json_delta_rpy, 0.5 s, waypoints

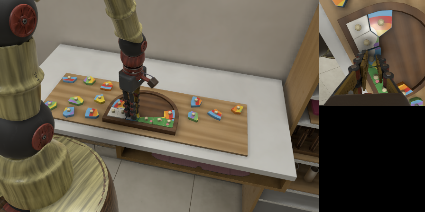R 464 -18 54, -1 0 -100, 99 -11 -1, 18. Base. Camera -235 -397 792, 69 28 -67, 42 -91 5

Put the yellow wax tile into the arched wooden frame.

{"arm": {"position": {"x": 14.9, "y": 67.7, "z": 33.5}, "rotation": {"roll": 0.1, "pitch": -0.3, "yaw": 6.7}, "grip": 0.20}, "base": {"forward": 0.0, "left": -0.2, "turn_left": 0.0}}
